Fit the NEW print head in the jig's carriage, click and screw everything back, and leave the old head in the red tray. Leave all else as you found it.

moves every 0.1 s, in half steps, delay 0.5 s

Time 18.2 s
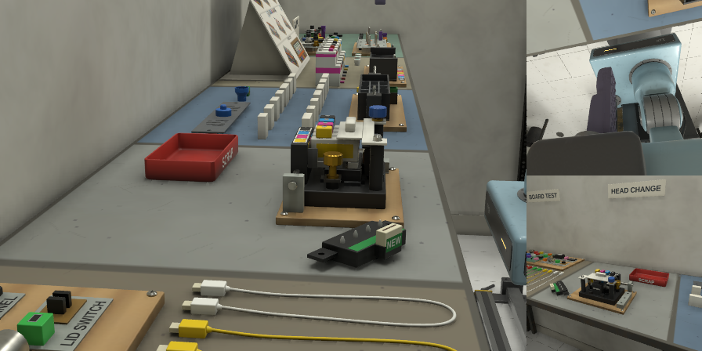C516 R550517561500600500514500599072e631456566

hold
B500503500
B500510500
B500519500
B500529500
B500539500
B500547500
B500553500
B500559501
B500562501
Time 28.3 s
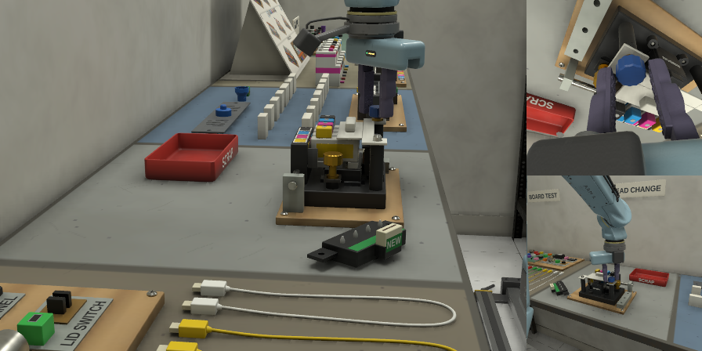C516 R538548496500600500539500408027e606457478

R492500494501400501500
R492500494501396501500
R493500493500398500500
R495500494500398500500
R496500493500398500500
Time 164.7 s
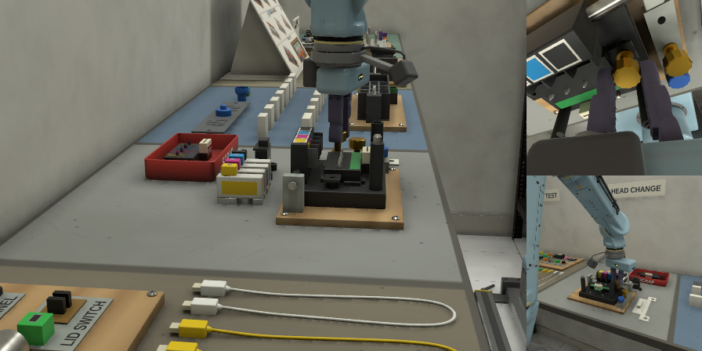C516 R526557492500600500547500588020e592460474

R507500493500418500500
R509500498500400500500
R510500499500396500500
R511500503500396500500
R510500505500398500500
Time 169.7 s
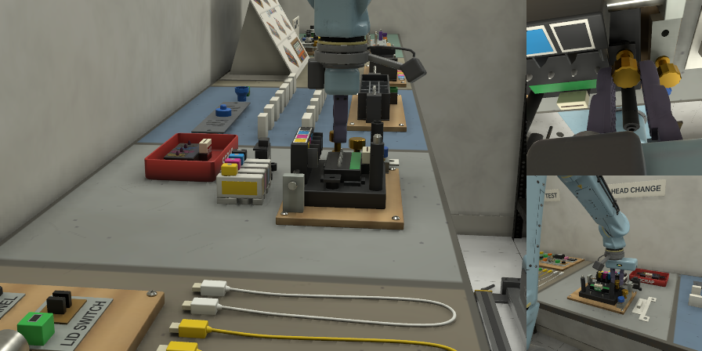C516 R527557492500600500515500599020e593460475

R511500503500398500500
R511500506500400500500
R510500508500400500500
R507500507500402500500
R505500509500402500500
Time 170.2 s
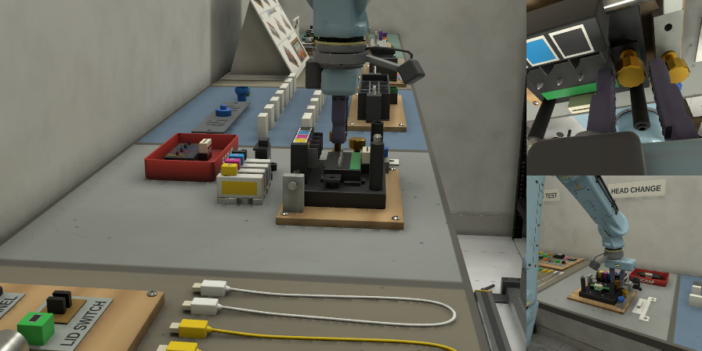C516 R527557491500600500509500600027e593460475

R502500511500402500500
R499500511500400500500
R497500508500432500488
R497500500500508500500
R497500494500572500500
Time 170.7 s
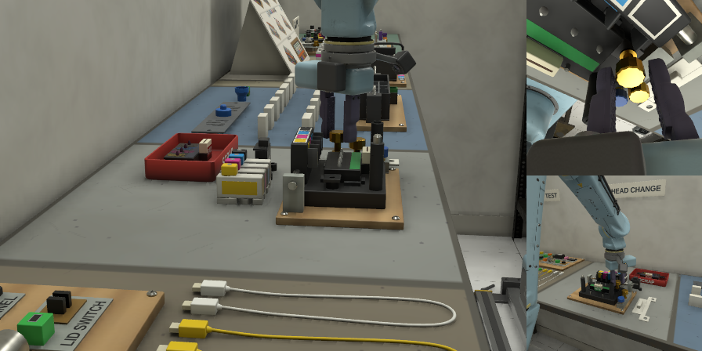C516 R530557493500600500425500566027e595459478

R496500490500598500500
R496500490500600500500
R495500491500598500500
R493500493500600500490
R492500494500600500500
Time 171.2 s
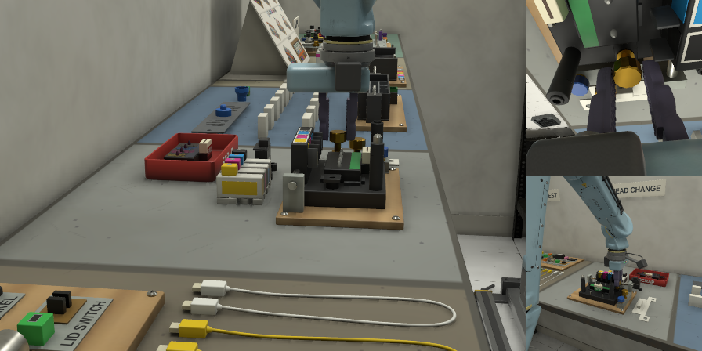C516 R530557495500600500401500514021e595459479

R490500495500600500500
R489500497500602500500
R490500498500602500500
R490500501500602500500e490504482
R493500501500576500500
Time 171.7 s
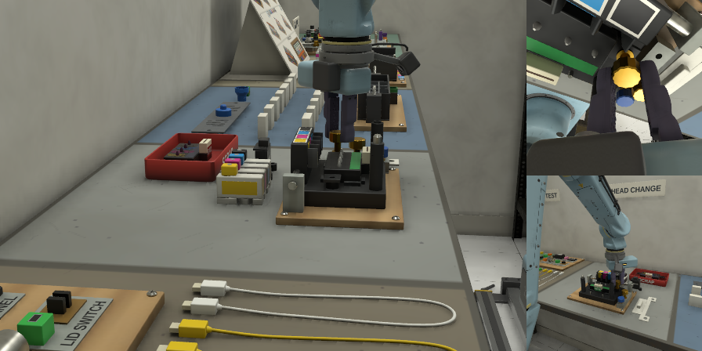C516 R529557493500600500451500587020e594459477

R496500501500534500500
hold
hold
R502500496500454500510
R505500493500410500507
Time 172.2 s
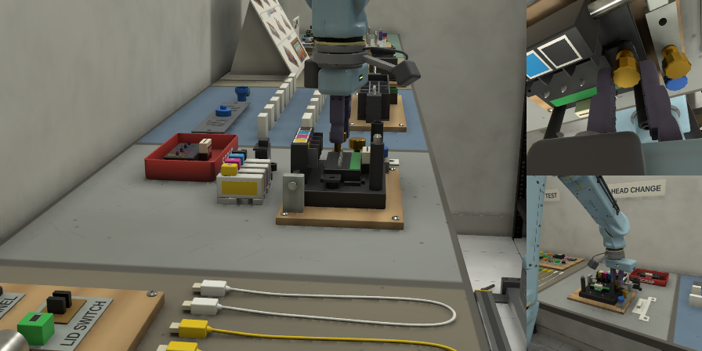C516 R527557492500600500543500590020e592460474

R510500496500394500500
R513500499500396500500
R511500503500398500500
R510500505500400500500
R510498508500402500500
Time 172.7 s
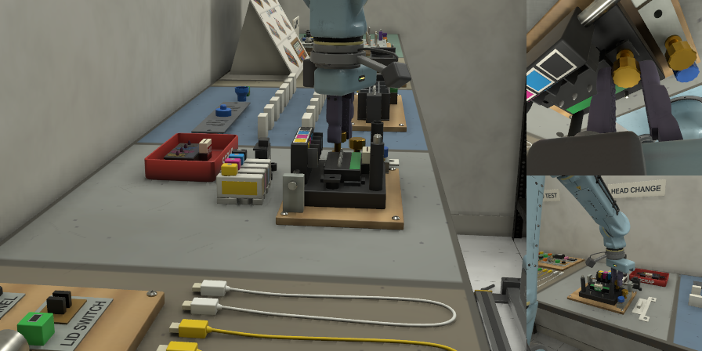C516 R526557492500600500545500589022e591460474

R508498509500400500500
R507500510500402500500
R502502511500402500500
R498500513501402501500
R495500507500440500487
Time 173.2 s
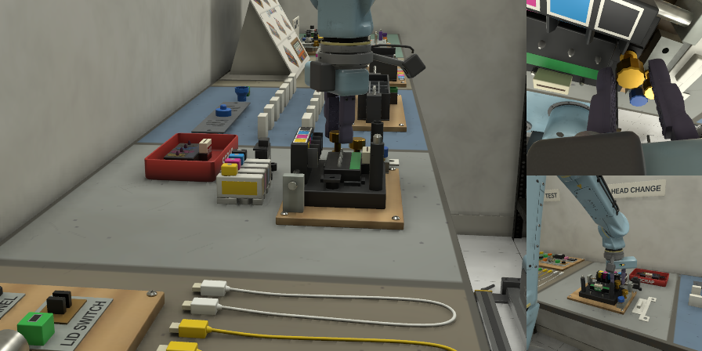C516 R529557492500600500452500588027e594459476

R496500498499516501500
R497500494499576501500
R498500491500598500500
R496500493500600500500
R496500493500598500500
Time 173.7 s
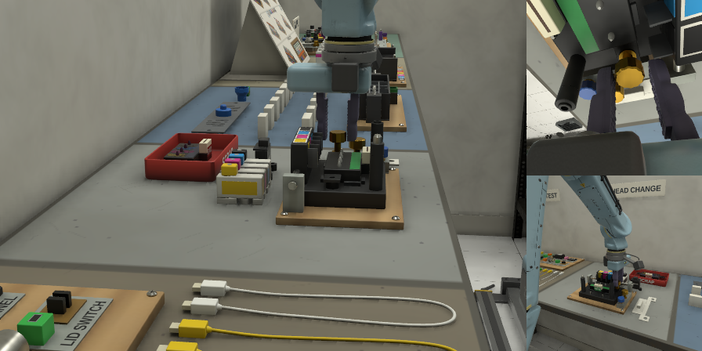C516 R530557495500600500401500514027e595459479

R495500494500598500490
R493500495500598500500
R492500497500600500500
R492500497500602500500
R492500500500602500500
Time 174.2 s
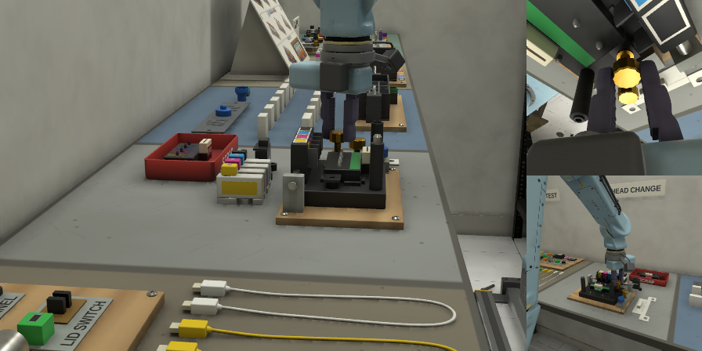C516 R529557493500600500424500565020e594459478

R490500501500602500510e487504485
R496500498500548500507e492502488
R503500494500462500500
R509500495500410500500
R510500499500398500500
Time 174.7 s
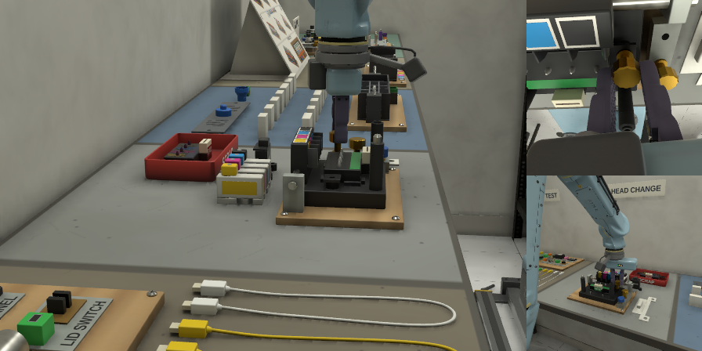C516 R527557492500600500507500600020e593460476

R511500503500396500500
R510500505500398500500
R510500505500400500500
R510500508500402500500
R507500510500402500500
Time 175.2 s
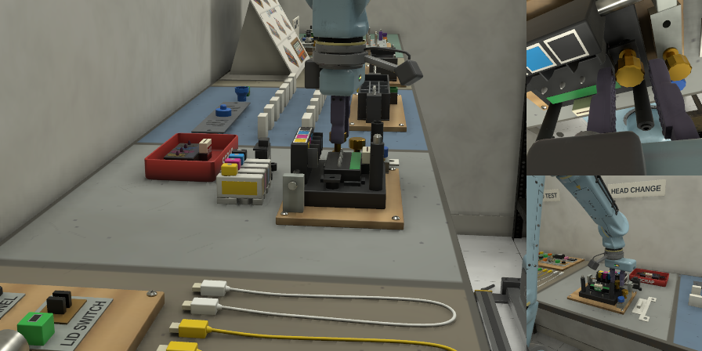C516 R527557491500600500517500598027e592460474

R504500510500402500500
R499500511500402500500
R497500511500410500487
R496500504500476500500
R499500496500552500500
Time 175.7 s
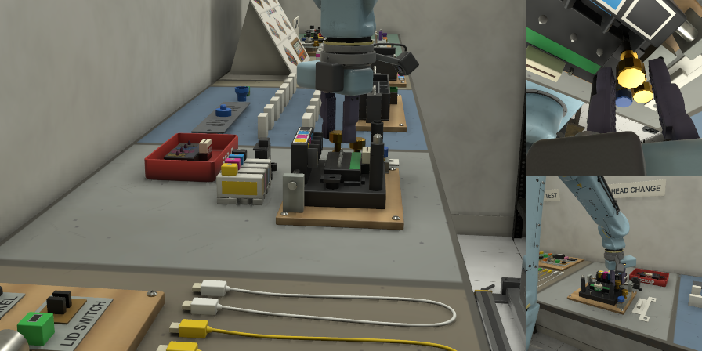C516 R530557493500600500430500571027e595459477

R498500491500592500500
R496500493500600500500
R496500493500598500500
R495500494500598500490
R492500494500598500500
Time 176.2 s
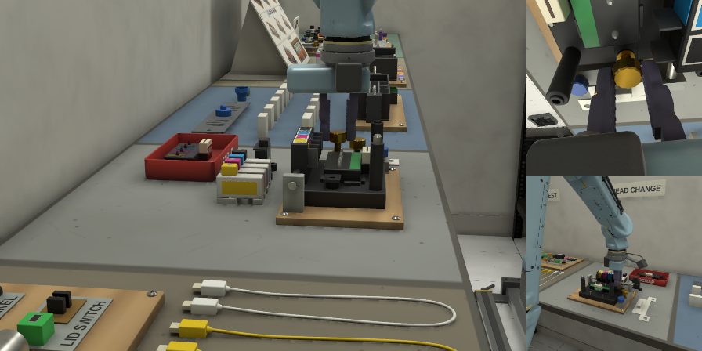C516 R530557495500600500400500509021e595459479

R492500497500600500500
R492500497500602500500
R490500498500602500500
R490500501500604500500
R493500501500582500510e491502484
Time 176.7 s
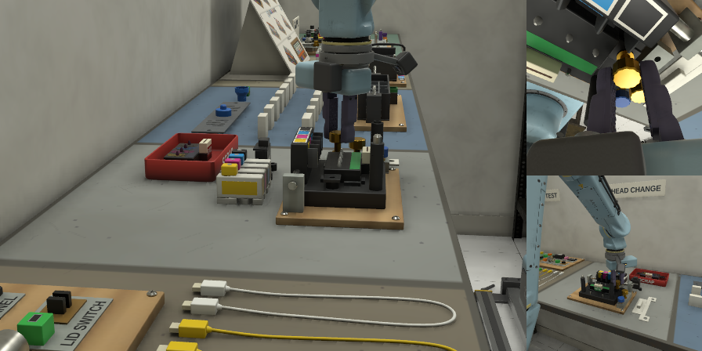C516 R529557493500600500445500583020e594459477

R499500499500506500507
R505500493500432500500
R510500496500400500500
R511500501500396500500
R511500503500398500500
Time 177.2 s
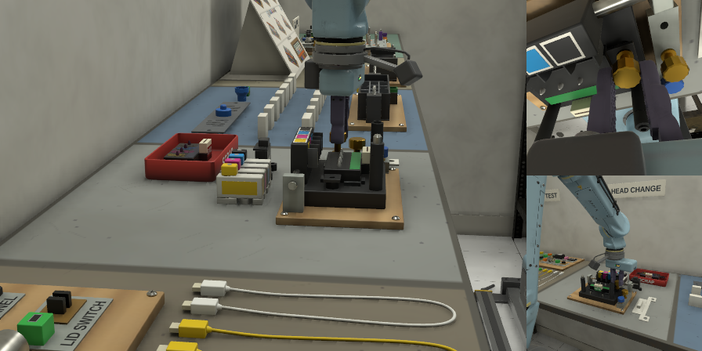C516 R527557492500600500536500593020e592460475

R510500505500400500500
R510498508500400500500
R508498509500402500500
R507500510501402501500
R502500511501404501500
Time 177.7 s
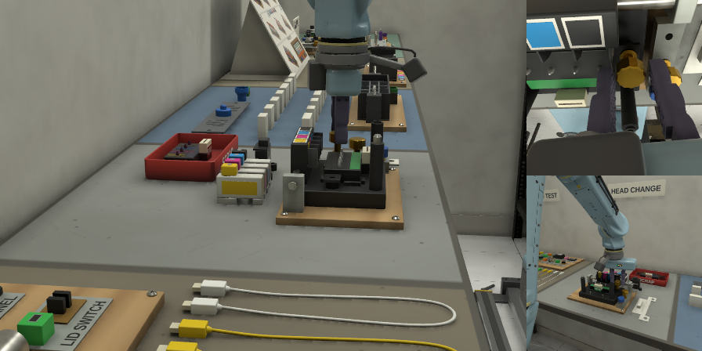C516 R528557491500600500488500599027e593460475

R498500513500402500500
R495500507499440499487
R497500500500516500500
R496500493500574500500
R496500490500596500500
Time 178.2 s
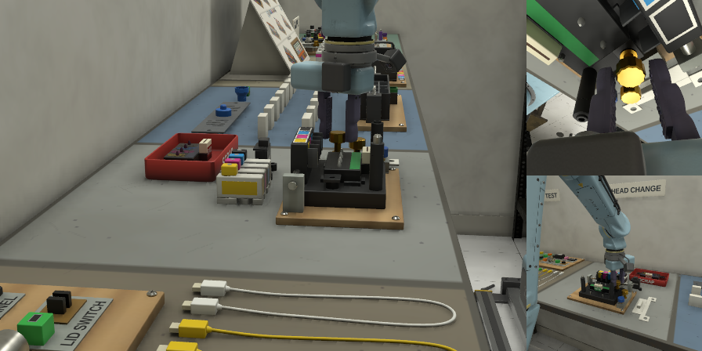C516 R530557493500600500413500549027e595459478

R495500491500600500500
R495500491500600500500
R492500491501602501490
R492500494500600500500
R490500495500602500500
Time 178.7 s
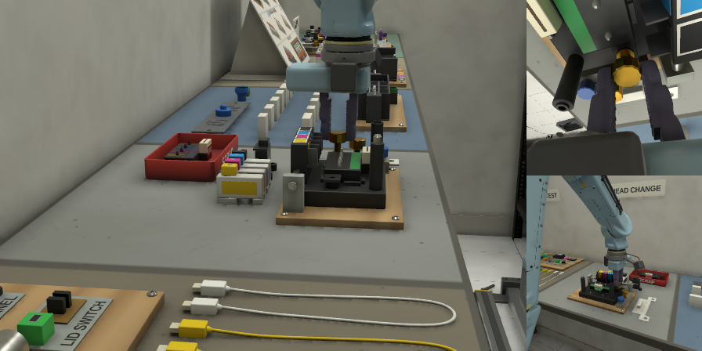C516 R530557495500600500405500532021e594459479

R490500498500604500500
R490500498500602500500
R490500501500602500500
R493500501500574500500
R497500500500534500500
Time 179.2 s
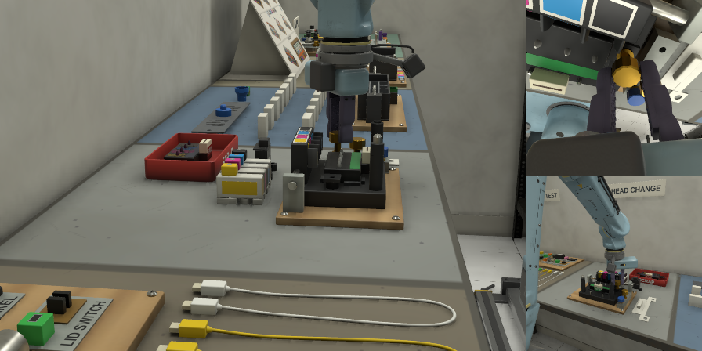C516 R529557492500600500469500595020e593459476

hold
hold
R501500499500500500510
R501500499500500500507
R500500497
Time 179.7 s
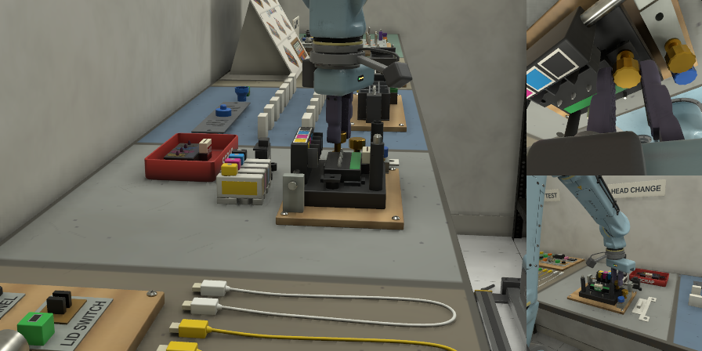C516 R526557492500600500553500585020e591460474

hold
hold
R499482499
R499458499
R504452502500490500500
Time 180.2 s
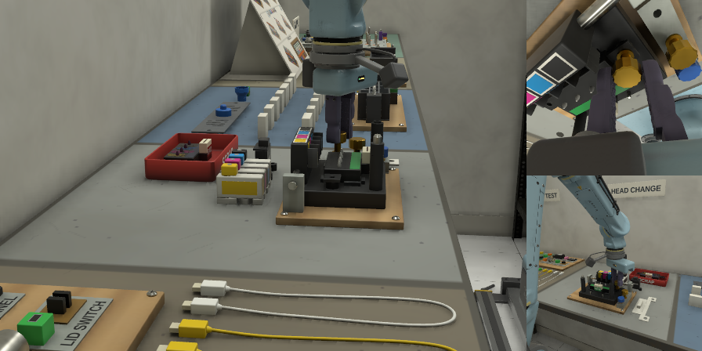C516 R526557492500600500556500583027e591460474

R511466509500476500500
R524492521500454500500
R538518533500428500500
R539532535500426500500
R530534527500444500500
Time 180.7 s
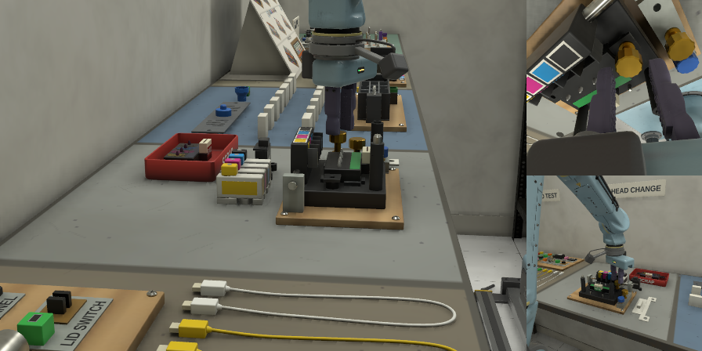C516 R526552492500600500556500583027e595459474

R516526515500466500500
R508512506500486500500
hold
hold
hold
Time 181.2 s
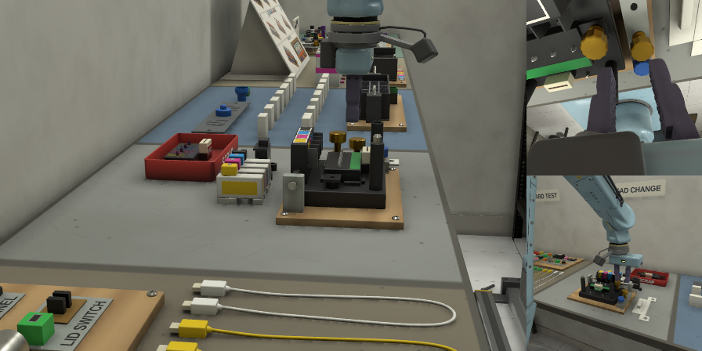C516 R533552498500600500512500599027e599458477

R500520500
R500536500
R500530503
R501512504
R500504503
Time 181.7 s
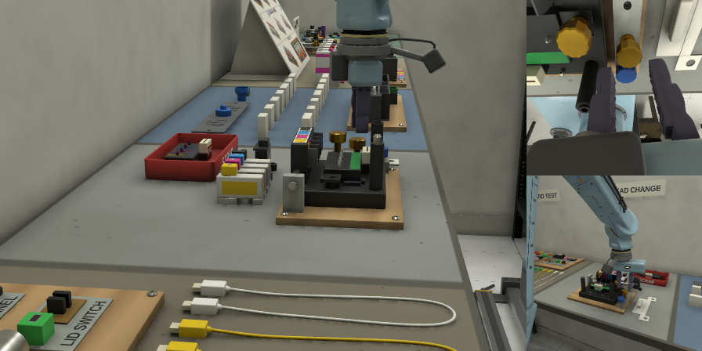C516 R535556500500600500497500600027e599458477

hold
hold
R500500500500500500473
hold
hold
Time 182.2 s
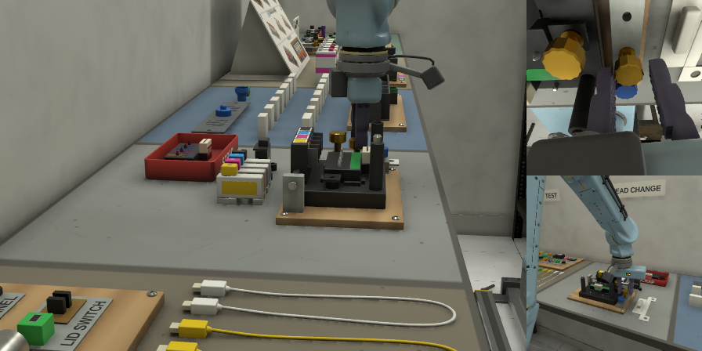C516 R535561500500600500497500600027e595459478

hold
R500500503
hold
R500500500
hold
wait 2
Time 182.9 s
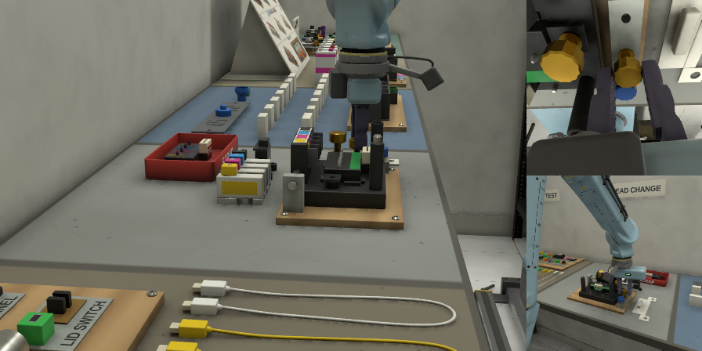C516 R535562501500600500497500600021e595459478

R500480500
R500458500
R499434496500498500500
R495424483500496500500
R487440455500490500500
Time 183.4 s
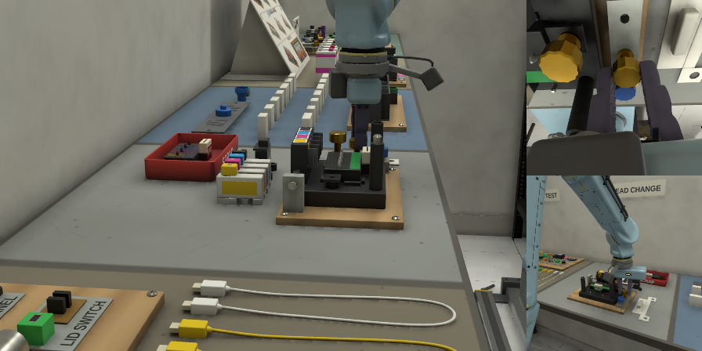C516 R535562501500600500497500600020e595459478

R475470425500484500500
R467496401500478500500
R463506385500476500500
R465512389499476499500
R469518404499478499500
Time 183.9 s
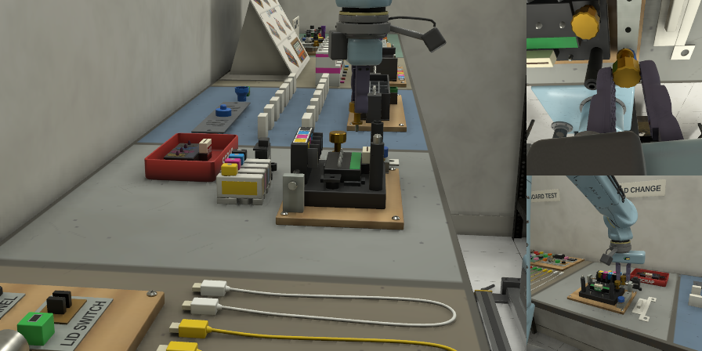C516 R535547498499600500495500600020e603457477

R479532435499486501500e469508474
R489540467499494501500
R498528489500498500500
hold
hold
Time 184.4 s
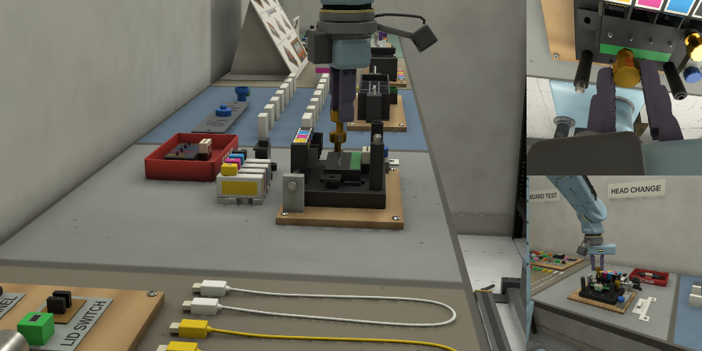C516 R526547470501600500474500597020e599458472

hold
R500500500
R500502500
R499506501
R499508501
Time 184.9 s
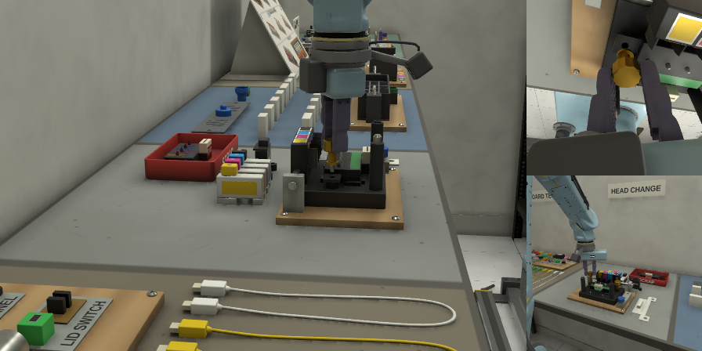C516 R524553463500600500469500595020e594459468

R500510500
R500510500
R500508500
R500508500
R500508500
R500506500
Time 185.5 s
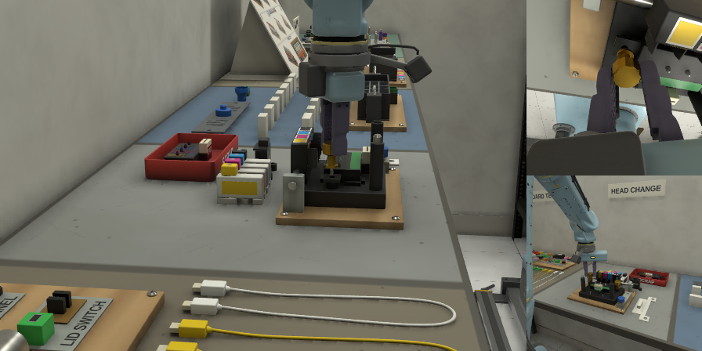C516 R524554464500600500469500595020e593460468

R500500500
hold
hold
hold
hold
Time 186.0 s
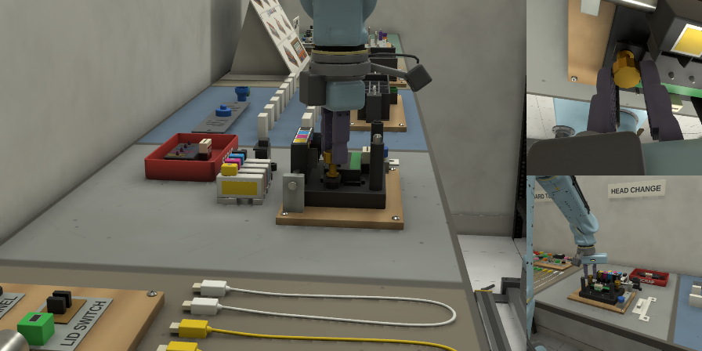C516 R524557464500600500469500595020e592460468

hold
R500500500500506500500
R496500498500542500500
R493500498500580500500
R492500500500600500500
R492500500500604500500
R491500502500606500500
R491500502500606500500
R493500504500606500500
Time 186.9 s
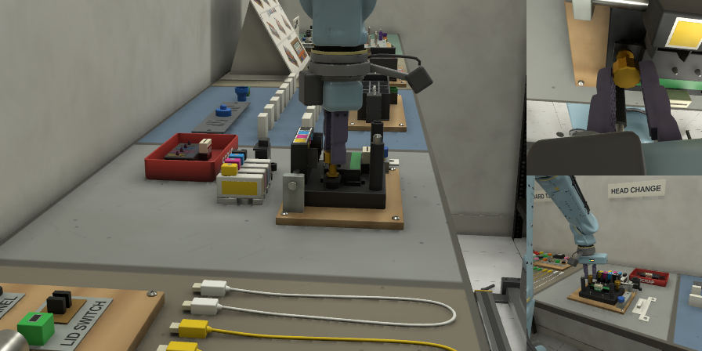C516 R524557463500600500491500600020e592460468

R493500507499610501500
R494500508499612501500
R497500508500612500500
R498500507500590500510
R497500500499510501507
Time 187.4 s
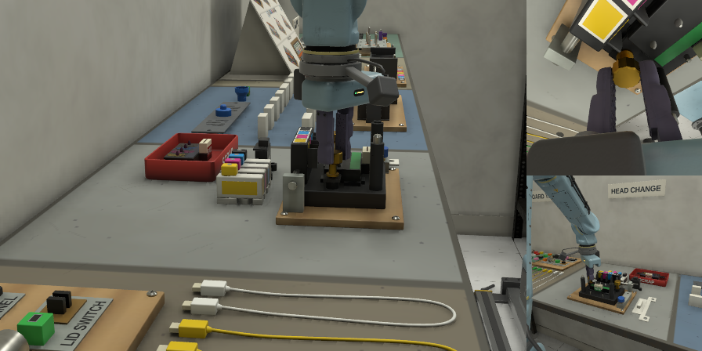C516 R521557464500600500578500563020e590461464

R496500493500432500500
R499500490500396500500
R503500489500390500500
R508500490500390500500
R509500492500392500500
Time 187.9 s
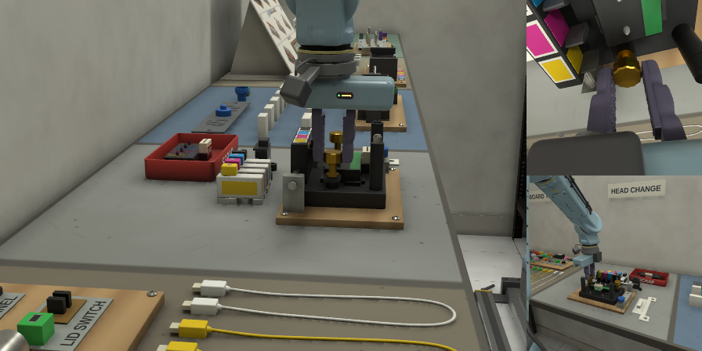C516 R520557466500600500598500479026e589462461

R510500493500392500500
R513500496500394500500
R513500499500394500500
R511500503500394500500
R508500506500416500488
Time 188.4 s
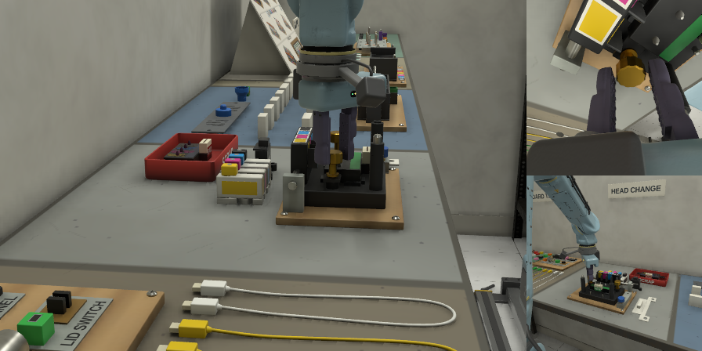C516 R521557463500600500573500569027e589461464

R501500504500494500500
R494500500500566500500e498502486
R490500501500600500500
R490500501500606500500
R491500502500608500500
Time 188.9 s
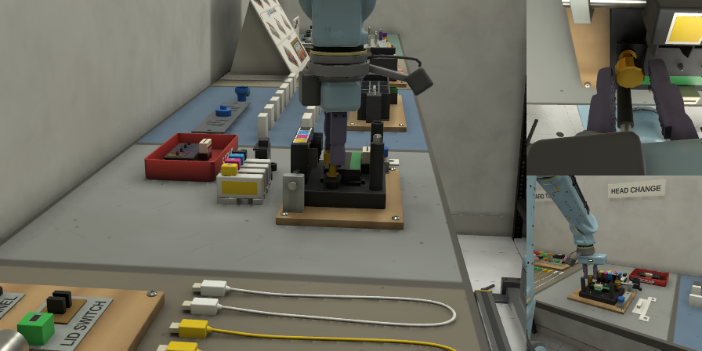C516 R524557463500600500483500599027e591460468

R491500505500608500490
R493500507500608500500
R493500507500608500500
R494500508500608500500
R497500508500606500500
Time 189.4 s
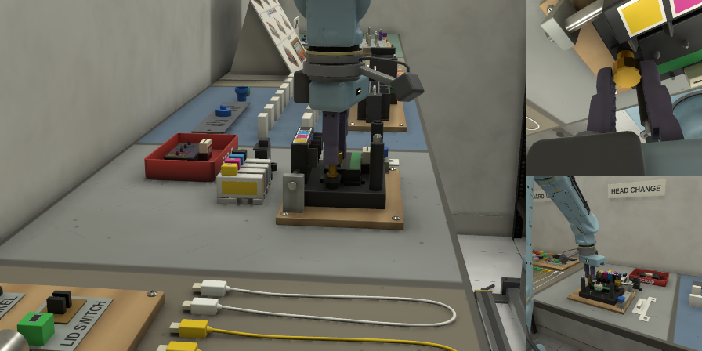C516 R522557463500600500547500588021e591461466

R498500507500592500510
R497500500500518500507
R495500494500438500500
R499500490500398500500
R503500489500388500500
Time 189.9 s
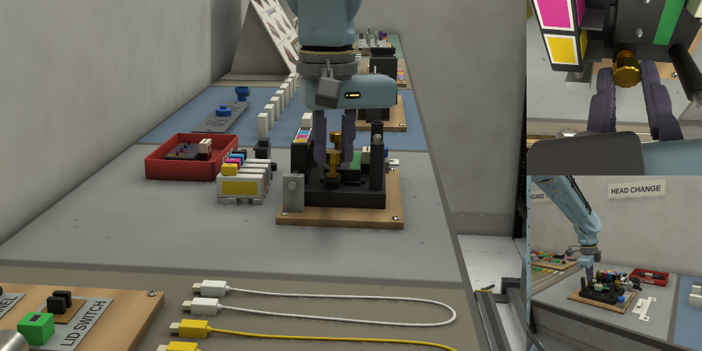C516 R520557465500600500600500496020e589462462

R508500490500388500500
R509500492500390500500
R510500493500392500500
R513500496501394501500
R513500499501394501500
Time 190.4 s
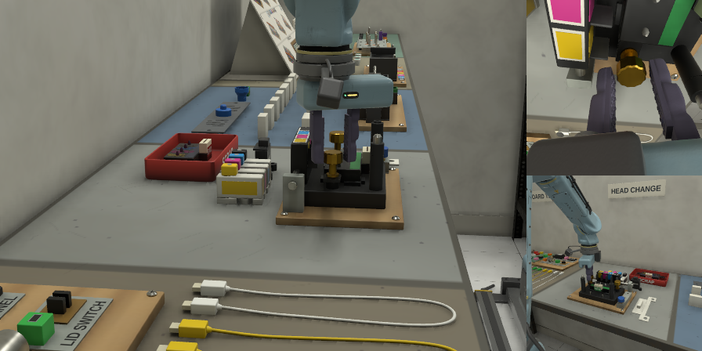C516 R520557464500600500595500531028e589462463

R511500503500396500500
R508500506500412500487
R503500503500484500500
R496500501500560500500
R492500500500598500500e494502481
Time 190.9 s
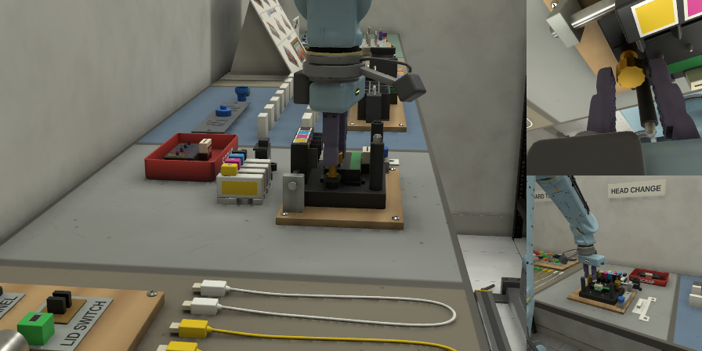C516 R523557463500600500523500597028e590461467

R492500500500606500500
R491500502500606500500
R493500504499606499490
R493500504499608499500
R494500505500608500500
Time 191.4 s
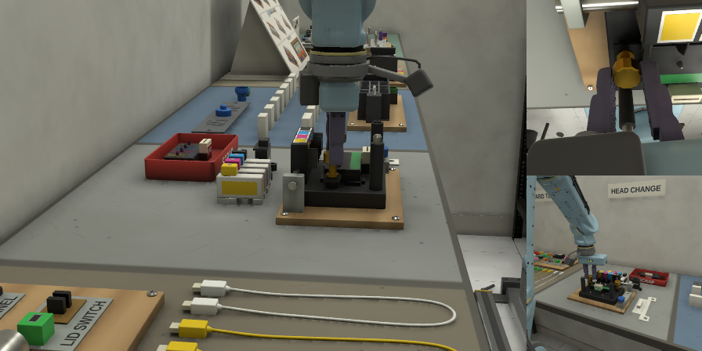C516 R523557463500600500508500600021e591460468

R495500507500608500500
R497500508500606500500
R498500507500598500510
R497500500500528500507
R496500496500442500500
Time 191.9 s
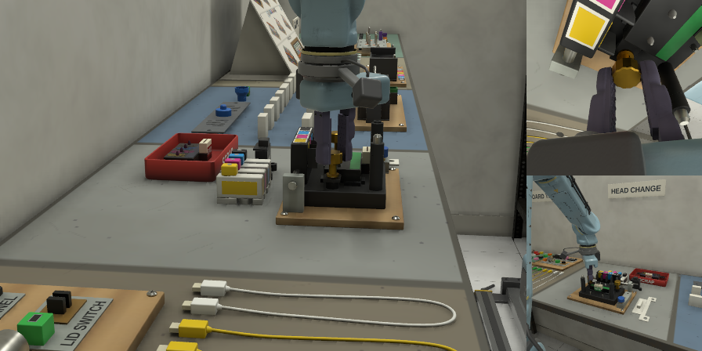C516 R521557464500600500588500547020e590461464

R498500491500400500500
R503500489500390500500
R506500489500388500500
R509498492500390500500
R510498493500392500500
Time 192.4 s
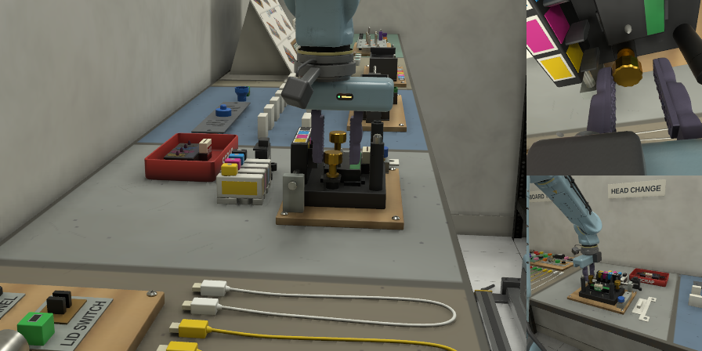C516 R520557465500600500599500489028e589462461

R513500496500394500500
R513502499500394500500
R511500503500394500500
R510500505500406500487
R503500503500476500500
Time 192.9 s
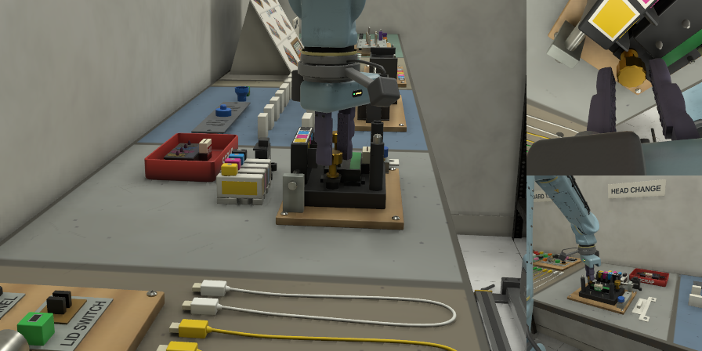C516 R521557463500600500561500580027e589461465

R496500501500554500500
R492500500500596500500
R490500501500606500500e494504481
R490500501500606500500
R491500502500608500490
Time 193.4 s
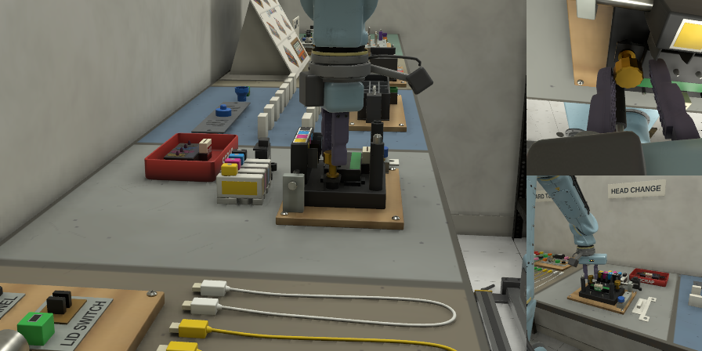C516 R524557463500600500476500597025e591460469

R491500505500608500500
R493500507500606500500
R494500508500608500500
R497500508500608500500
R497500508500602500500
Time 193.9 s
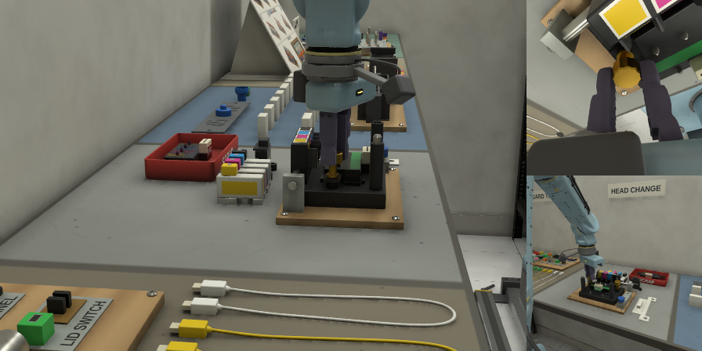C516 R522557464500600500562500579020e590461465

R500500506500566500500
hold
hold
R499500499500500500500
hold
